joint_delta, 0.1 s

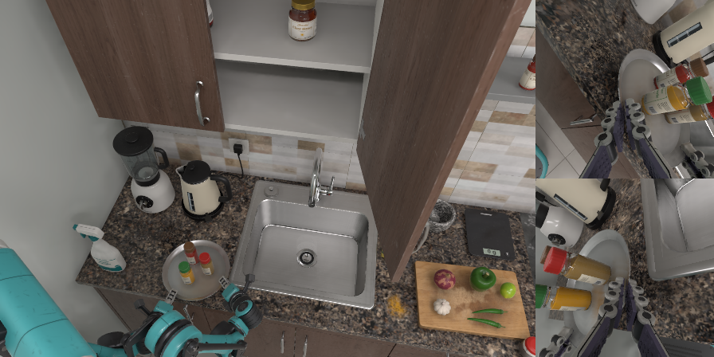R joints 28 11 158 52 73 -9, 444 -182 76, 61 53 -59, -17 -64 -75, 4. L joints -59 7 160 -51 71 142, 364 -15 74, 79 10 -60, 60 -32 73, 4. Torso joints 89. Camera -171 -506 1485, 61 15 -78, 20 -98 -3

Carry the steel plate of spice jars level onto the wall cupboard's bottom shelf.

R504490492504500484496 L496486484491505515496 T524
